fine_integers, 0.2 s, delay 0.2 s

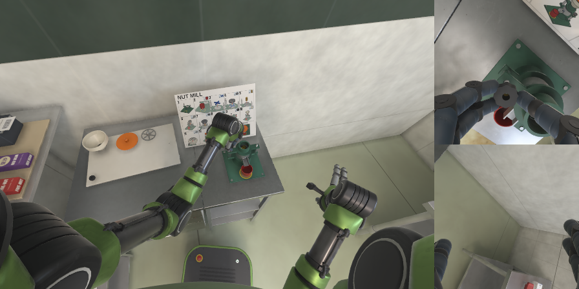R 388 -392 246, 69 -38 -62, 55 -30 78, 126, tips 0 -75 146, 12 74 147, -12 74 147. L 594 -31 160, 1 4 -100, 77 -64 -2, 18, tips 0 19 145, 12 -17 146, -12 -15 146. Base. Camera 103 4 918, 54 4 -84, 7 -100 0
38776,-39168,24640,19847,11752,5657,12610,0,-7489,14557,1151,7369,14671,-1152,7369,14671,59412,-3072,16039,-28135,-13191,-341,1802,0,1902,14520,1152,-1713,14647,-1151,-1508,14603,0,0,0

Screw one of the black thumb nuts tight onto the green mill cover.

38793,-39181,24632,19850,11750,5660,12610,0,-7483,14560,1152,7360,14675,-1151,7360,14675,59410,-3031,14201,-28133,-13187,-344,290,0,772,14162,1152,-513,14146,-1151,-808,14403,1,1,2
